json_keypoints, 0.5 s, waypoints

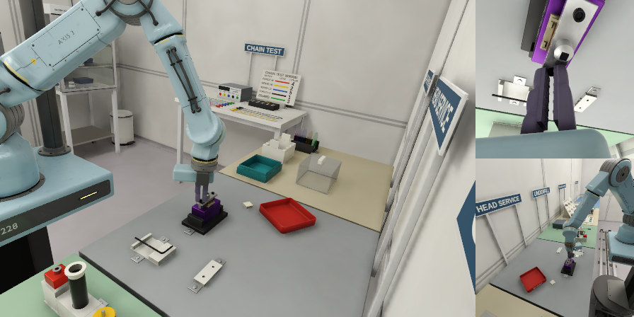R 433 300 92, 0 0 -100, 83 55 0, 6. Camera 824 -240 498, -44 81 -39, 85 51 10
{"arm": {"points": [432.9, 299.6, 212.0, 422.1, 292.9, 92.0, 443.9, 307.3, 92.1]}}

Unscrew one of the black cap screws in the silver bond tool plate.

{"arm": {"points": [429.1, 302.1, 212.1, 431.3, 291.7, 92.1, 427.5, 311.6, 92.1]}}
